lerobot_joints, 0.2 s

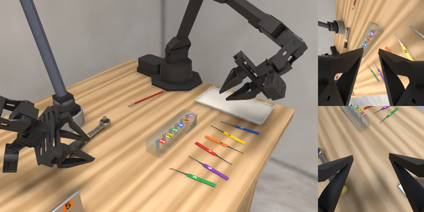R joints 63 -2 133 14 4 169, 245 -91 94, 30 65 -70, 88 -47 -5, 66. L joints 15 25 84 33 103 -38, 387 275 133, -60 -39 -70, 52 47 -71, 28. Camera 670 -325 491, -56 64 -53, 75 66 0
{"right_j1.pos": 63.4, "right_j2.pos": -2.4, "right_j3.pos": 132.7, "right_j4.pos": 14.5, "right_j5.pos": 4.1, "right_j6.pos": 168.8, "right_grip.pos": 100, "left_j1.pos": 14.6, "left_j2.pos": 25.1, "left_j3.pos": 84.2, "left_j4.pos": 32.6, "left_j5.pos": 103.2, "left_j6.pos": -38.1, "left_grip.pos": 42}

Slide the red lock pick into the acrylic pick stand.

{"right_j1.pos": 63.4, "right_j2.pos": -2.4, "right_j3.pos": 132.7, "right_j4.pos": 14.5, "right_j5.pos": 4.1, "right_j6.pos": 168.8, "right_grip.pos": 100, "left_j1.pos": 17.6, "left_j2.pos": 29.4, "left_j3.pos": 78.1, "left_j4.pos": 30.1, "left_j5.pos": 104.9, "left_j6.pos": -53.9, "left_grip.pos": 43}
